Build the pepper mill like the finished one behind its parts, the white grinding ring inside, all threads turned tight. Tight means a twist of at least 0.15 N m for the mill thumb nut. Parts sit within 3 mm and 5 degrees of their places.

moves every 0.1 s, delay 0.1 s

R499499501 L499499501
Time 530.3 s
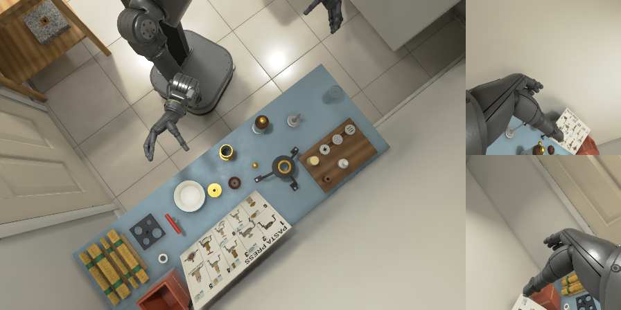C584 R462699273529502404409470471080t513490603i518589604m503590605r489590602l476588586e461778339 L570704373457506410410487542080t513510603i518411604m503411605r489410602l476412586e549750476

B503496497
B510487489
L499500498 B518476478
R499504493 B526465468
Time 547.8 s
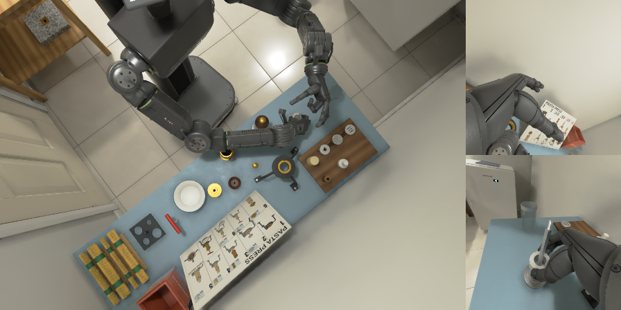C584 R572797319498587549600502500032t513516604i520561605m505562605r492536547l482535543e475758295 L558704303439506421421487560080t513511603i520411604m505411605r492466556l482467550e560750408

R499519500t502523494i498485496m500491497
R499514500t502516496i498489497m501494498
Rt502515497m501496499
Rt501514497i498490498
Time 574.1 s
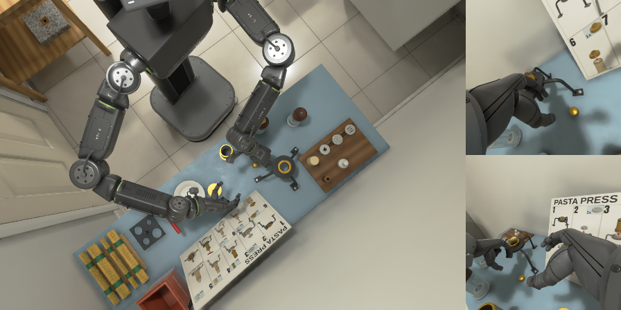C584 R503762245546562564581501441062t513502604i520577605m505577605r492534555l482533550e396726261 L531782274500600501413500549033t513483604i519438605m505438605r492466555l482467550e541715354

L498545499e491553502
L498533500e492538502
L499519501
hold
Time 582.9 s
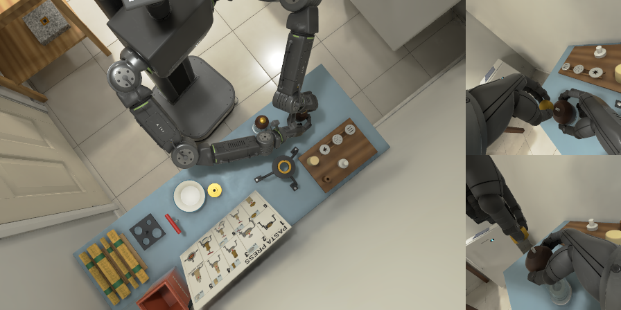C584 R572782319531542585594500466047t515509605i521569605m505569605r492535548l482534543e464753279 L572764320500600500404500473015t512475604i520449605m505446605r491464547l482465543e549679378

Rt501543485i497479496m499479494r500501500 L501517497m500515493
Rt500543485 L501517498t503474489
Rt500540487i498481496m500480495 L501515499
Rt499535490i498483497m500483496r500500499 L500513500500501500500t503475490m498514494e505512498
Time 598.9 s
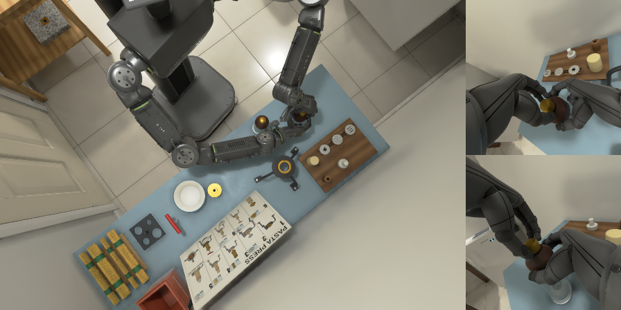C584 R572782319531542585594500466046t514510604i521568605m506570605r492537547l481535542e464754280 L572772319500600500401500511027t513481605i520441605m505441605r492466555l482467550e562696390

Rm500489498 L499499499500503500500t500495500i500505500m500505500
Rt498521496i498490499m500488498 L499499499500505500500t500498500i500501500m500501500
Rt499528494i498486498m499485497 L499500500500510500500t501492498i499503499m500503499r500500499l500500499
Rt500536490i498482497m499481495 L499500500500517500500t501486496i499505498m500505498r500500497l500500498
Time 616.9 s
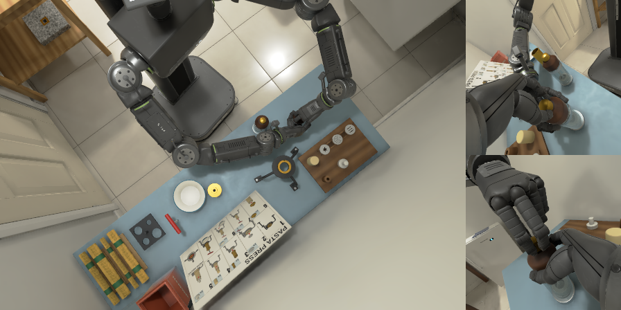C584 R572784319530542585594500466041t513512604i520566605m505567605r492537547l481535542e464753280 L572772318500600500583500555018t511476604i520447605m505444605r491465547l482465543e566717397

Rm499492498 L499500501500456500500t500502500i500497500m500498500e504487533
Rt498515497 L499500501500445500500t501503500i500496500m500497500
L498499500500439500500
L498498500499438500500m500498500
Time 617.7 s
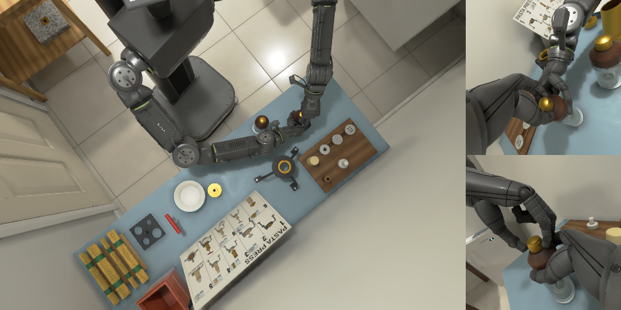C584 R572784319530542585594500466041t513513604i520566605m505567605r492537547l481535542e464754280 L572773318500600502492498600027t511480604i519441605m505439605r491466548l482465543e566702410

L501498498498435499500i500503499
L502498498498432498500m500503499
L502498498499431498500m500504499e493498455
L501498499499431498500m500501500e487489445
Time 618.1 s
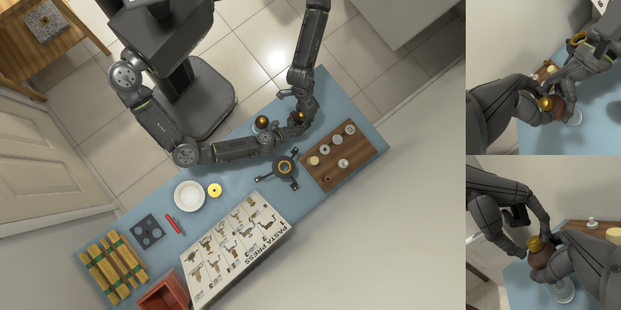C584 R572784319530542585594500466041t513513604i521566605m505567605r492537547l481535542e464754280 L571772318498600501433498574027t511480604i520442605m505440605r491465548l482465543e566701405

L500498500499438498500i499503499e482480445
L499498500500457498500
Li499500500
L499498501
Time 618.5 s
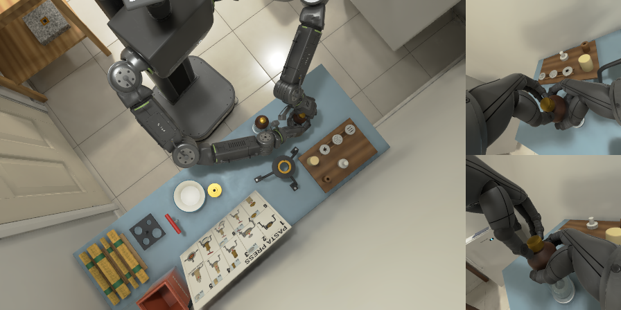C584 R572784319530542585594500466041t513513604i521566605m505567605r492537546l481535542e464754280 L572772318499600499401499517025t511480604i519444604m505441605r491465548l482465543e562697390

Rt499515498i499493500m500493499
hold
Ri499493499
Rt499514498
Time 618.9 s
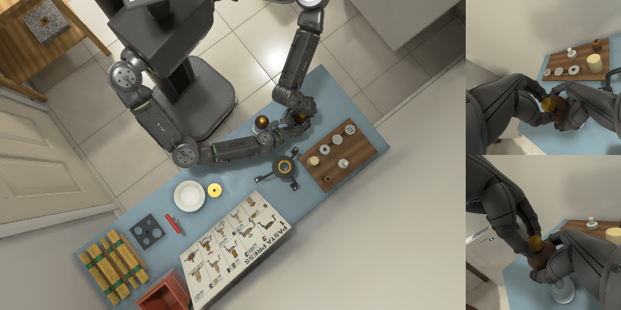C584 R572784319530542585594500466041t513513605i520566605m506567605r492537546l481535542e464754280 L572772318500600500400500508026t511480604i519443604m505441605r491465548l482465543e561696388

Rt499512498i499495499m500494499 L499500499
L499500498e497496495
L499500496e496495493
Rt499514498i499494500 L499499497
Rt499515498m499493499 Lt500501500i501499501l500500501
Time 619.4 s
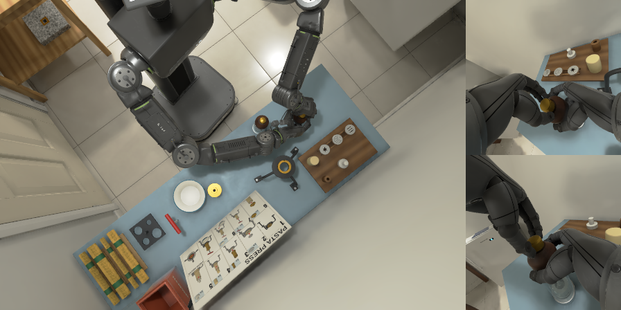C584 R572784319530542585594500466041t513512604i520566605m506567605r492537547l481535542e464754280 L572772317500600500400500509026t511480604i519443604m505441605r491465548l482465543e561695387

Rt499516497i499493499 Li501498501m500499500r500501502
Lt501501500r500501505l500501504
Rt499515498 Li500498500l500501503
hold
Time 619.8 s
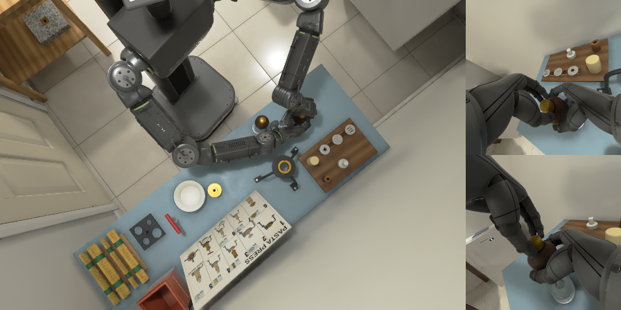C584 R572784319530542585594500466041t513513604i520566605m505567605r492537547l481535542e464754280 L572772317500600500400500508028t512481604i520441605m505440605r492467551l482466546e560694386

Rt499514498i500494500m500494499 Lt501495500i500504500m501505500r500500503l501501504
L499499500500501500500i500504500
Rt499513498 L499499501500503500500i500504500m500505500
Ri499494499 L499499501500504500500t500501500i500502500m500502500
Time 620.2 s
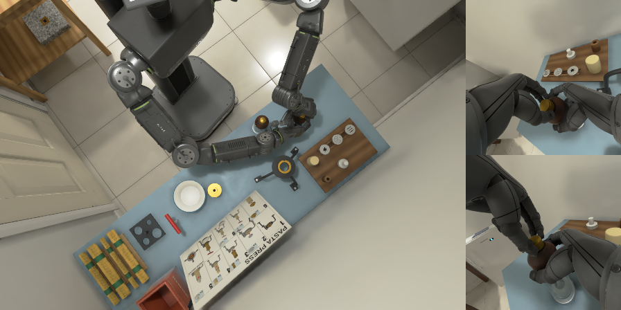C584 R572784319530542585594500466041t513513605i521566606m506567605r492537547l481535542e464754280 L572772317500600500400500509021t513478604i520444605m506444605r492467555l482467550e560694386

Rt499512498 L499500501500507499500t500493498i500502499m500503498l500500499
Ri499495499m499495499 L499500500500513499500t501485495i499506498m500507497r500500498l500500498
L499500500500524500500t502478492i499509497m499510495
Rt500514498i499494499m499494499 L499499500500538500500t501480493m499509496r500500497l501500498
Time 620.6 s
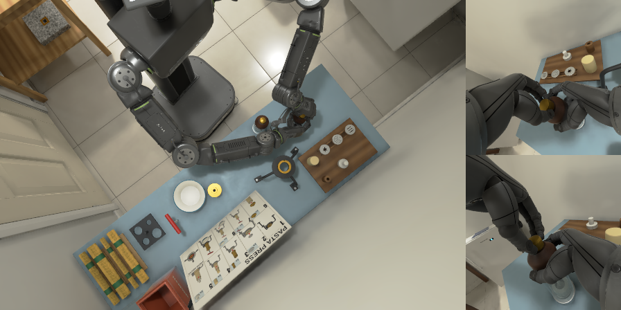C584 R572784319530542585594500466041t513512604i520566605m505567605r492537547l481535542e464754280 L572772317500600500402500519017t514476604i519446604m505446605r492467554l482467549e561694388

Rt500515497i499493499m500493498 L499499501500551501500m500510497l501500498e513509541
Rt500516497i499492499 L498499501500562500500i499508498m500509497r500500498
L498499501499566500500r500500498l500500498e512517547
Rm499493499 L498499501499566500500r500500498l500500498
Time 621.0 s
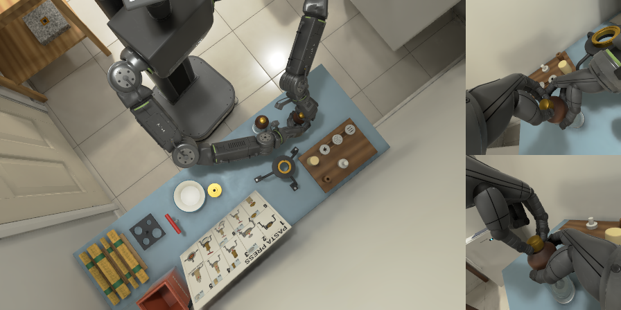C584 R572784319531542585594500466041t514513604i520566605m506567605r492537547l481535542e464754280 L571772317499600502426499567016t514475604i520447604m505446605r492467552l483467547e564696399

L499499501499563501500
L499499500498560500500t500482494m500510496r500500498l500499498
Rt499515497i500494499 L500499499497557500500
L500499499497558501500
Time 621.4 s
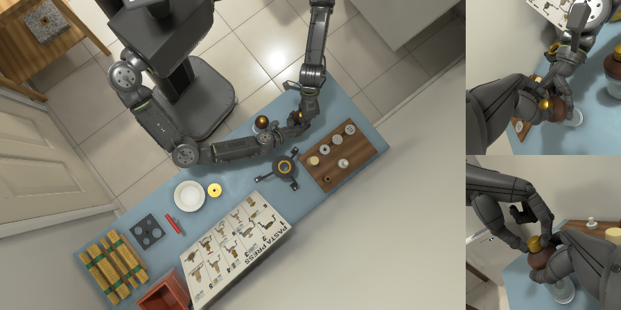C584 R572784319531542585594500466041t514512604i520566605m505566605r492537546l481535542e464754280 L571772317500600503484497599016t514475604i519447605m505446605r492467549l482467545e566700408

Rt499514498i500495500m500494499 L499499500498562501500e504541490
L499499500498567502500t499481493r500499499l500499499
L498499500498571502500
L497498500498564503500e494524452
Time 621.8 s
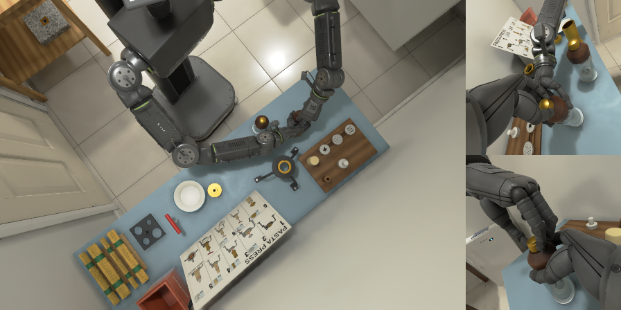C584 R572784319531543585594500466041t514513604i521567605m506567605r492537547l481535542e464754280 L572772317502600502549497587016t514475604i520447605m505446605r492466548l482466543e567711407

L497498500498545503500
Rt499513498i499494499 Lr500499499
Rt499512498m499494499
Rm499495499
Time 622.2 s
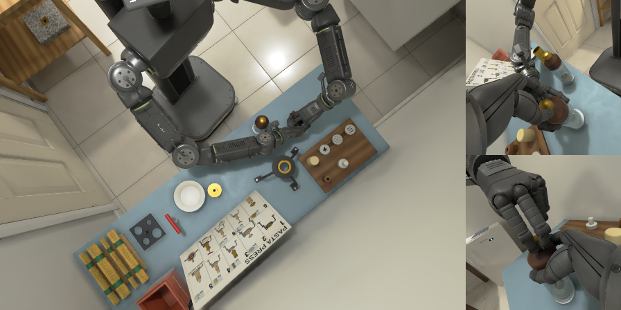C584 R572784319531542585594500466041t514512604i520566605m506567605r492537546l481535542e464754279 L572772317500600500583500556016t514475604i520447605m505446605r492466547l482465543e566717396

hold
Lt499482493i499508497r499499500
Rt499514498m500494499 Lt499489497i499505499m500506498r500499500
L498499500500498500500t500498500i500501500m500501500r501500500
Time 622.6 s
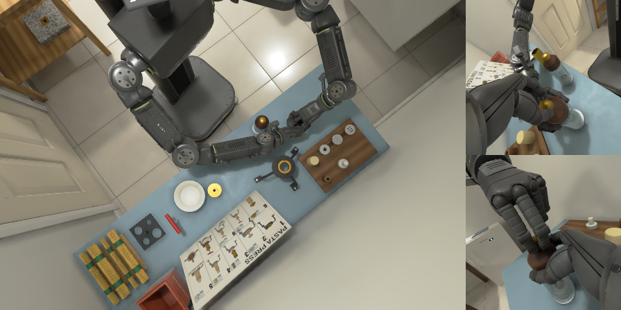C584 R572784319531542585594500466041t514512604i520566605m505566605r492537546l481535542e464754279 L572772317500600500584500554016t513475604i520447605m505446605r492465547l482465543e566717395

L498499500500492500500t500501500i500499500m500499500r500501500
L498499500500482500500t500501500i500498500m500498500
L499500500500469499500i500497500m500497500
L499500500500453499500t500501500i500497500m500497500e505485533
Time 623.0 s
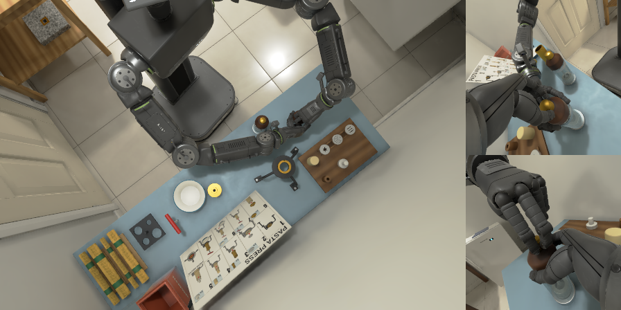C584 R572784319531542585594500466041t513512604i520566605m506566605r492537546l481535542e464754279 L571772317500600500577500563021t513478604i520446605m505444605r492465547l482465543e566717397

L499500500500442499500t500502499i500497500m500497500
R499500501 L499499500499437500500
L498498500498437500500t500502500i500498500r500500502l500500501
L497498500498440501500m500499500r500499504l500501503e495461506
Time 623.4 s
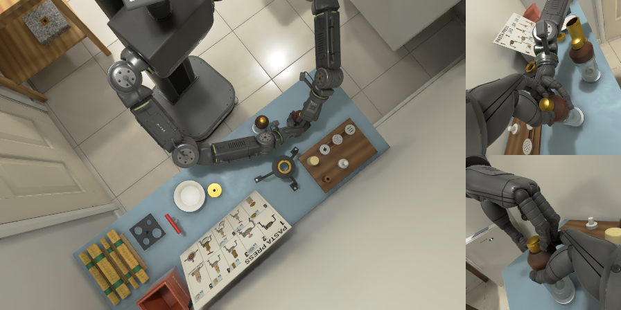C584 R572784319531542585594500466041t513512604i520566605m506566605r492537546l481535542e464754280 L572773317502600502527497596025t513480603i520442605m505441605r492466547l482465543e567710408

L496498500498444501500i500498500r500501504e497480501
L497498499498443501500r500500502l501502503e500501497
L500498499498438500500r500500502l501501503
L502497498497432498500r500500502l501501502
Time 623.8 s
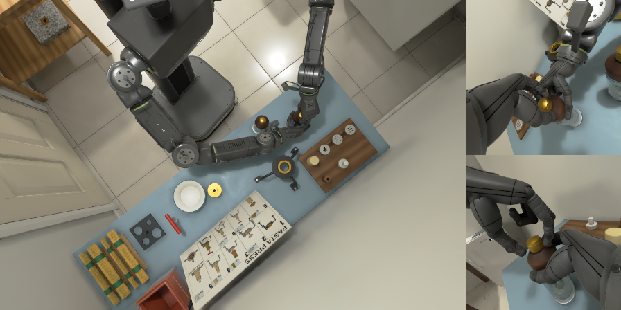C584 R572784319531542585594500466041t513512604i520566605m506566605r492537546l481535542e464754280 L571773317499600503466497594028t513481604i520440605m505439605r492466551l482467547e567702409

L502497498498429498500e495498461
L501497498498428497500r500500502l500500501e489487448
L501498499499428498500l500500501e479472435
L501498500500438497500t500501500r500500502l500500501e475469439
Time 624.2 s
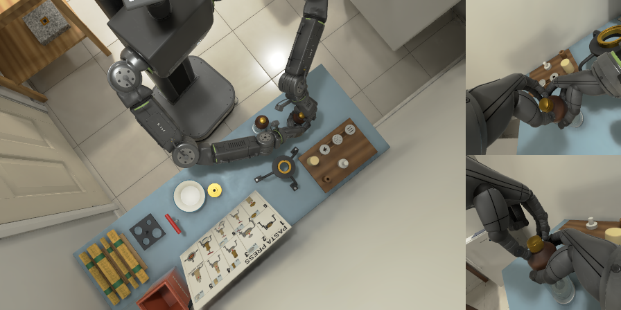C584 R572784319531543585594500466041t514512604i520566605m506566605r492537546l481535542e464754280 L571773317498600500411498545028t513481604i520440605m505440605r492466554l482467548e566703400

L501497501500458497500l500500501
hold
hold
hold
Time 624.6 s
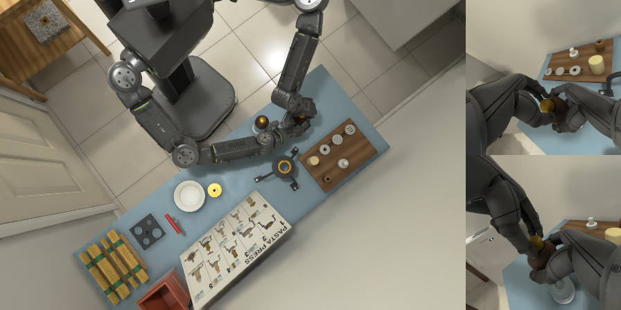C584 R572784319531542585594500466041t513512604i520566605m506566605r492537546l481535542e464754280 L572772317500600499400500502029t513482604i520440605m505440605r492466555l482467550e560695386

hold
hold
L499500500t500496500i500504500m500505500e497496496
L498500499500502500500e497494497
L498499499500504500500m500505500e497494497
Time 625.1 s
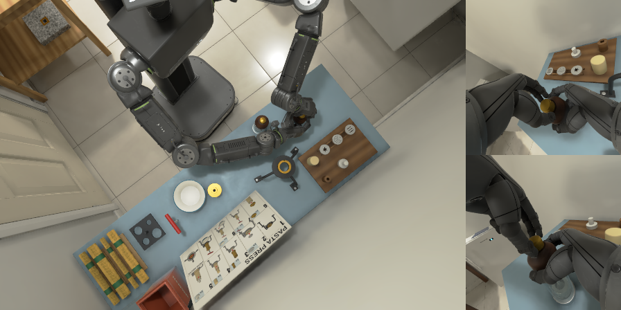C584 R572784319531542585594500466041t514512604i520566605m506566605r492537546l481535542e464754280 L572772317500600500400500501027t513481604i520441605m505441605r492466555l482467550e559694385

L498499500500506501500t500497500i500504500m500504500
L499499500500512500500t500497500m501500500
L499500501500519500500t500497500
L499500500500534500500i500501500m500503499
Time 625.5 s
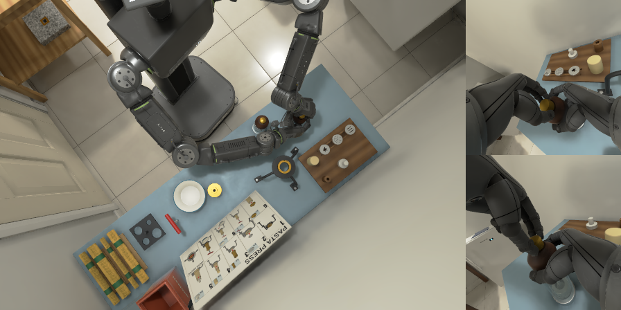C584 R572784319531542585594500466041t513512604i520566605m506566605r492537546l481535542e464754280 L572772317500600500400500507020t513477604i520445605m505444606r492466555l482467550e559692385

L499500501500547501500t500489497i499504499m499508497r500500498l500499499e517513542
L499499501500557500500t501481493i499508497m499512495l501500498
L499499501500561500500t501480493i499509497r500500497e516519550
L499499501499563500500t500480493i499510497m500512496l501500498
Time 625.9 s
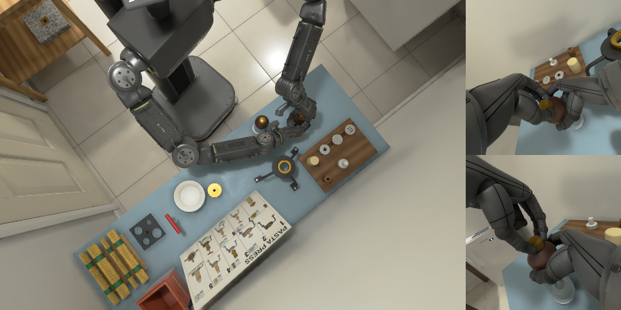C584 R572784319531542585594500466041t514512604i520566605m506566605r492537546l481535542e464754280 L571772316499600501412499548016t514475604i519447605m505446605r492466554l482467549e563695395

L499499501499564500500i499509497r500500498l500500498e509519536
L499499501499562500500r500500498l500500498e507521527
L500499500498560500500r500500498l500500498
L500499500498560500500
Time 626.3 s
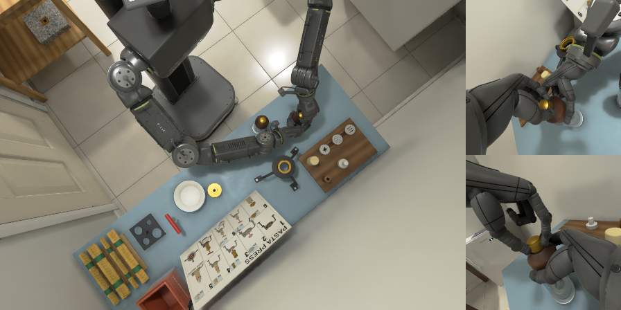C584 R572784319531542585594500466041t514512604i520566605m506566605r492537546l481535542e464754280 L571772317499600503463497593015t514475604i520448605m505446605r492466551l482467546e566700407

L500499500497562501500r500500498l500499498
L500499500497563502500
L499499500497565502500e500536473
L498499500498565502500t498480493r500499499l500499499
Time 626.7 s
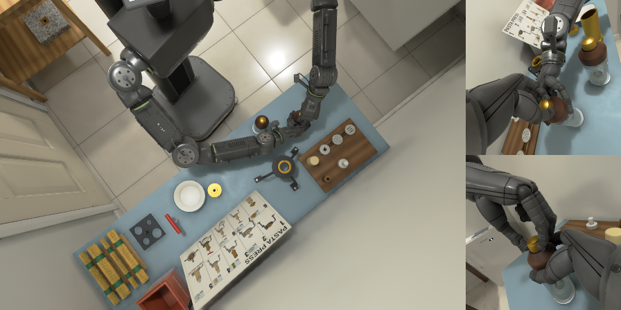C584 R572784319531542585594500466041t514512604i520566605m506566605r492537547l481535542e464754280 L571772317501600503527497596015t515475604i520448605m505447605r492466549l482466544e568710409

L498499500498564502500e492516451
L497499500499549503500
L497498499499530502500t498481493i499507498m500510496r499499499l500499499
hold
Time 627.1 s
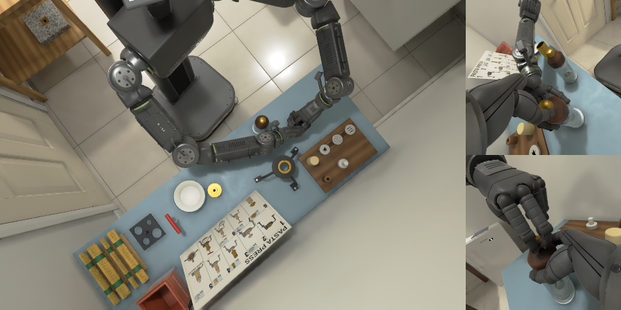C584 R572784319531542585594500466041t514512604i520566605m506566605r492537546l481535542e464754280 L572772317501600500580499559015t515475604i520448604m505447605r492465548l482465543e566717397

hold
Lt497482494r500499499
Li499506498
L498499500t498485495i499505498m499508497
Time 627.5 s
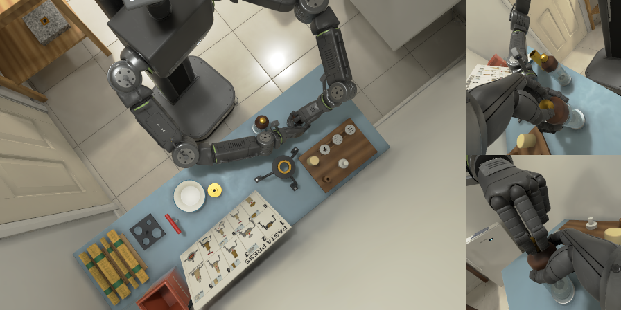C584 R572784319531542585594500466041t514512604i520566605m506566605r492537546l481535542e464754280 L571772317500600500587500550015t515476604i520448605m506447605r491464547l482465543e566717394

Rt499513498i500495500m499495499 L498499500500499500500t499494498i499502499m500503499
L498499500500496500500t501500500i500499500m500499500r500501500
L498499500500487500500t501501500i500499500
L499499500500476500500t500501500i500498500m500498500
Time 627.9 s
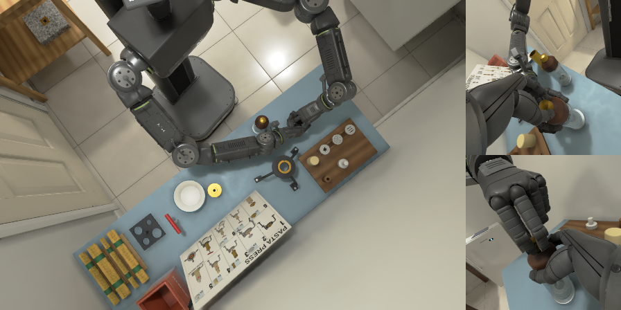C584 R572784319531542585594500466041t514512604i520566605m506566605r492537547l481535542e464754280 L571772317500600500586500550018t514477604i520448604m505446606r492464547l482465542e566717394

Re501503502 L499500500500461500500t500501500i500497500m500497500e506491530
L499500500500447500500t500503500i500495501m500495500r500500501
Rt499512498i500496499 L499499500500438500500t499503500i500495501l500500502
L498499500499435500500t499502500m500497500r500501505l500501503e500463524
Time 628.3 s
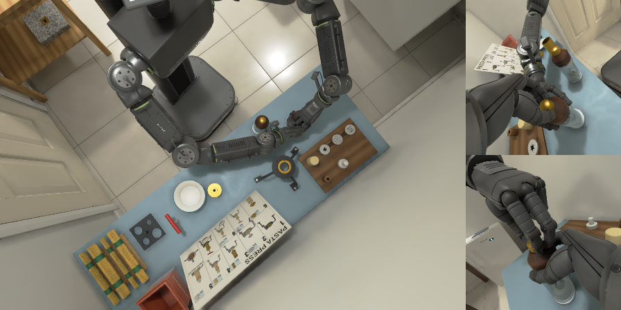C584 R572784319531542585594500466041t514512604i521566605m505566605r492537547l481535542e464754280 L572773317501600501563498577023t514480605i520444605m505443605r492465547l482465542e567715403

Rm499496499 L498498500498437501500i500498500r500501504l501502505
Rt499513498m499495499 L497498500497441501500t499500500r500502504l500501503e495464503
Rt499514498i499495500 L496498500498443501500i500499500r500500504l500501504e498488501
Rt499515498m499494499 L497498499498440501500r500500504l500501502e500504495
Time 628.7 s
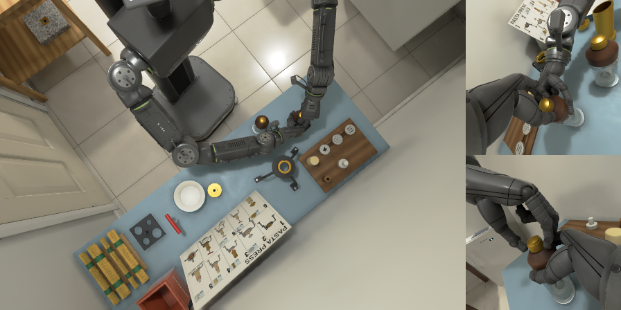C584 R572784319531542585594500466041t514512604i521566605m505566605r492537547l481535542e464754280 L572773317501600502499498600029t513482605i520441605m505440606r492466552l482466547e567703409

R499501501 L500497498498435499500l501501502
L502497498497430498500
Rt499514498 L502497498497429497500m500502499l500500501e494498457
L502498498498428498500e487486444
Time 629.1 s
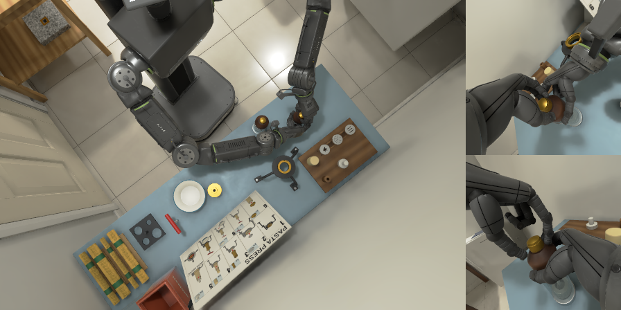C584 R572784319531542585594500466041t514512604i520566605m505566605r492537547l481535542e464754280 L571773317499600502438497578029t513482605i520440605m505439606r492466555l482467549e567704406

Rt499513498m499495499 L501498499499432498500e479473437
Rt499512498 L501498500500449498500
Le486485468
L500498501
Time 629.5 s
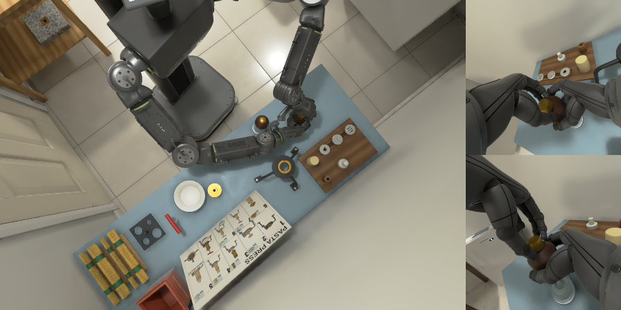C584 R572784319531542585594500466041t514512604i520566605m505566605r492537547l481535542e464754280 L571773317499600500402499518029t513482605i520440605m506440605r492466556l482467550e562698390

hold
Rt498513498m500495499
hold
Lt500497500i500503500m500502501
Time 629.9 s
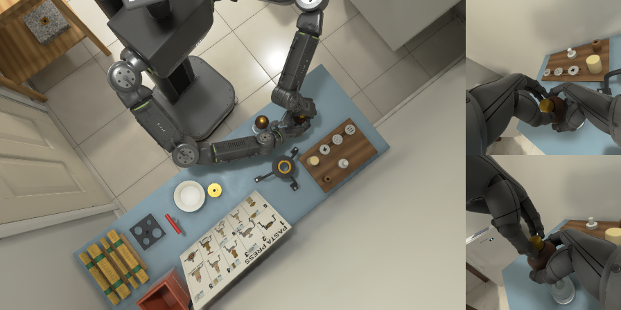C584 R572784319531542585594500466041t514512604i520566605m505566605r492537546l481535542e464754280 L572772317500600500400500507029t513482605i520440605m506440605r492466556l482467550e561696386

Lt500495500i500505500m500504501e498496498
L500499501500502500500t500495500i500505500m500505500
L500499501500503500500t500495500i500505500m500505500
L500499501500506500500t500498499i500502499m500502499
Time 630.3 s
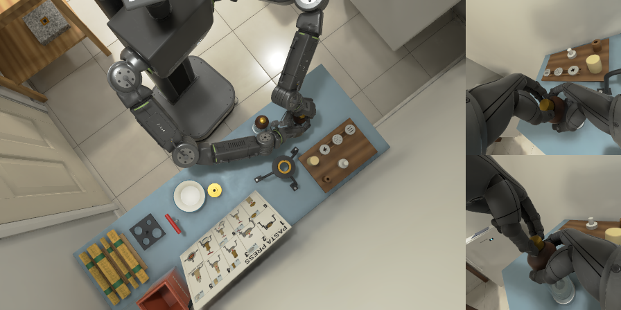C584 R572784319531542585594500466041t514512604i520566605m505566605r492537547l481535542e464754280 L572772317500600500400500508020t513477605i520445605m506444606r492466556l482467550e560695386

L499499501500512500500t500490497i499505498m500505498r500500498l501500499
L499499500500520500500t501482494i499508497m499509496l501500498e503496512
L499499500500534500500t501478492i498509497m499510495r500500497
L499499500500547500500i498510497m499511496l501500498e512506537
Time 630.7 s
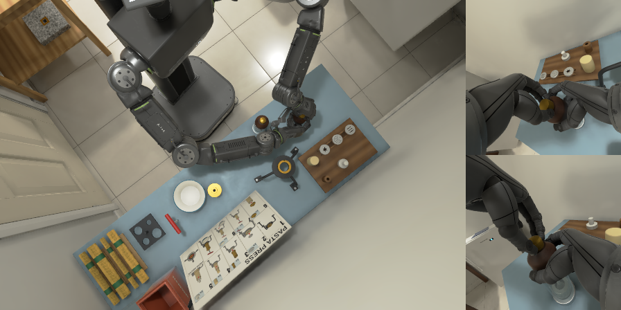C584 R572784319531542585594500466041t514512604i520566605m505566605r492537547l481535542e464754280 L572772317500600500402500522016t514475604i520447605m505446605r492466554l482467549e561694388

L499499501500559500500r500500498l500500498e516516549
L499499501499565500500m500510496r500500498
L499499501499567500500r500500498l500500498e510517542
L498499501499566500500
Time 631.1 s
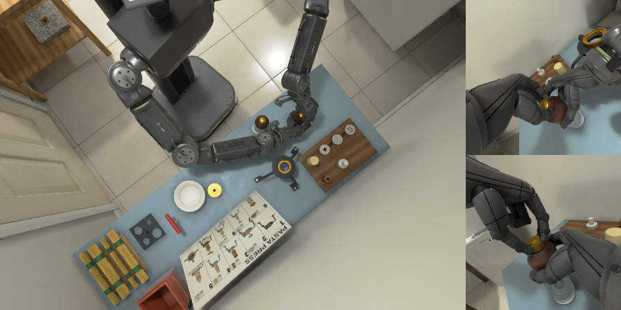C584 R572784319531542585594500466041t514512604i520566605m505566605r492537546l481535542e464754280 L571772317499600502433498574015t514475604i519447605m504446605r492466551l482467547e565697401

L499499501498563500500r500500498l500499498e506521522
L500499500498560500500e507535514
L500499499497559501500
L500499500498563501500t500480493r500499498l500499499
